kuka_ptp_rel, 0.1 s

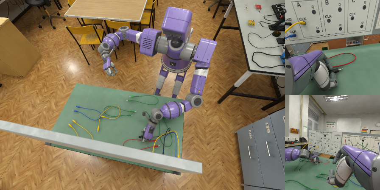R joints -34 62 70 119 -49 51 160, 373 -345 231, 22 62 -75, 88 20 42, 10, tips 18 29 106, 18 65 108, 7 43 74, -10 40 66. L joints 75 14 -60 76 8 -58 90, 667 -14 0, 29 -40 -87, -92 -38 -14, 2, tips 18 -34 106, 18 -59 108, 6 -43 74, -10 -41 66. Torso joints 433. Base. Camera 844 119 1018, -43 -23 -87, -41 91 -4

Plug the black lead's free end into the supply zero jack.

R: GRIP(9.8)
L: PTP_REL {A1 -0.07, A2 -0.02, A3 0.00, A4 -0.13, A5 -0.07, A6 0.15, A7 0.01}
L: GRIP(0.3)
L: SET_thumb({thumb_x -0.5, thumb_y -1.3, thumb_z 0.1})
L: SET_index({index_x 0.4, index_y 1.2, index_z 0.1})
